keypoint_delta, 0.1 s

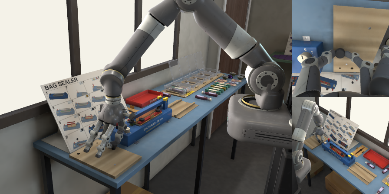R -119 561 1000, -1 100 -1, -56 -2 -83, 25, tips 0 -26 175, 30 120 161, 0 22 177, -30 121 160. Base. Camera 595, 1 34 94, 100 -3 0

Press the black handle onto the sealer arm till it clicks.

R500496500492500486509501512t500527489i500492506m500461480r500492506 B500500500
